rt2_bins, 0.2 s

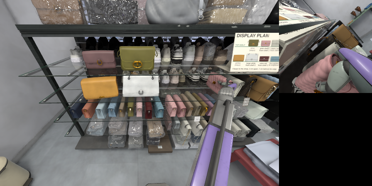R 704 -540 1007, 99 -14 -10, -14 -99 0, 46, tips 15 13 123, 20 77 123, 4 72 123, -13 72 119, -28 93 103. Base. Head -2 33. Camera 45 166 1347, 84 -3 -55, -3 -100 0

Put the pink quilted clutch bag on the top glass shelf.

0 123 137 133 128 126 139 171 128 128 128 128 128 128 128 128 128 128 128 128 128 128 128 128 128 128 128 128
